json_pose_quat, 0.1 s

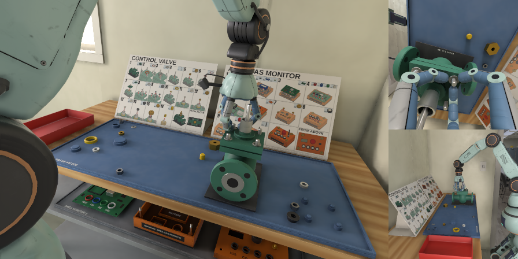R 442 -161 1006, -1 0 -100, 97 -24 -1, 22, tips 0 -19 133, 17 9 133, -16 10 133. Base. Camera -106 -242 1238, 86 30 -41, 36 -93 6
{"arm": {"position": [0.442, -0.161, 1.006], "rotation": [0.003, -0.788, -0.616, 0.001], "gripper": 0.022, "thumb": [0.000, -0.019, 0.133], "index": [0.017, 0.009, 0.133], "middle": [-0.016, 0.010, 0.133]}, "base": [0.000, 0.000, 0.000]}

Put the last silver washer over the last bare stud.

{"arm": {"position": [0.442, -0.160, 1.018], "gripper": 0.024, "thumb": [0.000, -0.020, 0.133], "index": [0.018, 0.010, 0.133], "middle": [-0.018, 0.010, 0.133]}}
